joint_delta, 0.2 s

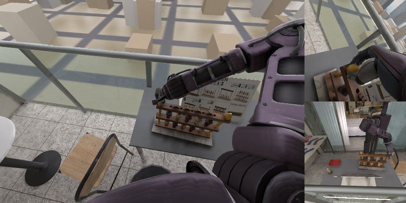R joints 114 49 -134 136 46 -59 95, 414 -139 279, -9 -1 -100, 99 11 -9, 19, tips 14 24 104, 20 54 105, 5 57 105, -8 34 50, -18 33 45. Torso joints 813. Base. Head -15 54. Camera 121 -22 724, 56 -14 -81, -25 -97 0

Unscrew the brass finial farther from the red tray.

R521559478454588688124485t497514496i499494498m500491498r500500499l500500498 T499 B500500500
